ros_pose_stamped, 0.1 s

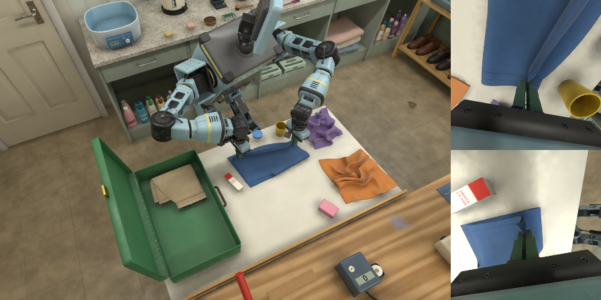R 416 -263 50, 1 1 -100, -100 10 0, 4. L 522 -5 39, 0 -1 -100, -100 9 0, 4. Base. Camera 1049 -794 1240, -47 34 -81, 61 79 -3
right_pose: {position: {x: 0.4160, y: -0.2626, z: 0.0497}, orientation: {x: -0.672, y: 0.741, z: 0.000, w: 0.004}}
right_gripper: {position: 0.0037}
left_pose: {position: {x: 0.5223, y: -0.0045, z: 0.0386}, orientation: {x: 0.675, y: -0.737, z: 0.003, w: 0.001}}
left_gripper: {position: 0.0044}
base: {forward: 0.0000, left: 0.0000, turn_left: 0.000}

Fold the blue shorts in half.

right_pose: {position: {x: 0.4092, y: -0.2623, z: 0.0368}, orientation: {x: -0.672, y: 0.741, z: 0.001, w: 0.003}}
right_gripper: {position: 0.0051}
left_pose: {position: {x: 0.5195, y: -0.0042, z: 0.0341}, orientation: {x: 0.675, y: -0.738, z: 0.002, w: 0.001}}
left_gripper: {position: 0.0059}
